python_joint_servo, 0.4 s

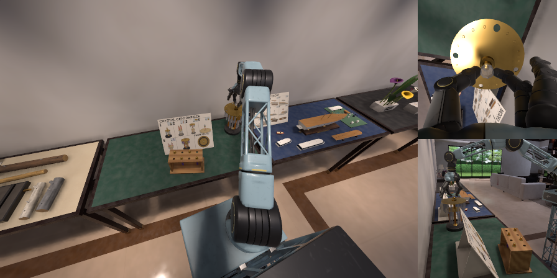R joints 28 57 0 52 0 72 -28, 846 -417 302, -1 1 -100, 100 0 -1, 23, tips 0 -25 175, 30 97 175, 0 21 177, -30 97 175. Torso joints 664. Base. Head -22 48. Camera 13 173 964, 62 -25 -74, -38 -93 0
arm.servo_j([0.491, 0.998, 0.006, 0.902, 0.000, 1.252, -0.490])
arm.gripper.move(0.023)
arm.move_thumb(0.000, -0.025, 0.175)
arm.move_index(0.030, 0.097, 0.175)
arm.move_middle(0.000, 0.021, 0.177)
arm.move_ring(-0.030, 0.097, 0.175)
torso.move(0.664)
base.move(0.000, 0.000, 0.000)
head.move(-0.385, 0.837)

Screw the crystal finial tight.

arm.servo_j([0.430, 1.004, -0.137, 0.899, 0.125, 1.259, 0.190])
arm.gripper.move(0.008)
arm.move_thumb(0.000, -0.006, 0.168)
arm.move_index(0.030, 0.094, 0.176)
arm.move_middle(0.000, -0.003, 0.166)
arm.move_ring(-0.030, 0.096, 0.176)
